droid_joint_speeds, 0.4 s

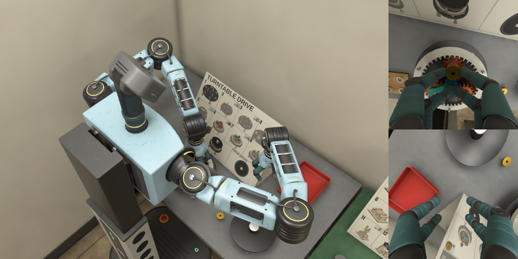R joints 118 80 -126 130 -91 81 94, 363 -296 150, 0 0 -100, -71 70 0, 46, tips 19 -31 131, 19 31 131, -19 31 131, -19 -31 131. L joints 97 4 -108 121 87 -71 -147, 248 -45 106, 0 0 -100, 11 -99 0, 19, tips 19 17 131, 19 -18 130, -19 -4 127, -19 6 127. Torso joints 672. Base. Camera -288 -620 1310, 42 45 -79, 70 -71 -4

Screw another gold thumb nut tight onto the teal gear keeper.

[0.00, 0.00, 0.00, 0.00, 0.00, 0.00, 0.00, 0.59, 0.000, 0.000, 0.000, 0.000, 0.000, 0.000, 0.000, 0.000, 0.000, 0.000, 0.000, 0.000, 0.01, 0.02, 0.00, 0.01, 0.00, 0.01, -0.14, 0.96, 0.000, 0.000, 0.000, 0.000, 0.000, 0.000, 0.000, 0.000, 0.000, 0.000, 0.000, 0.000, 0.000, 0.000, 0.000, 0.000]
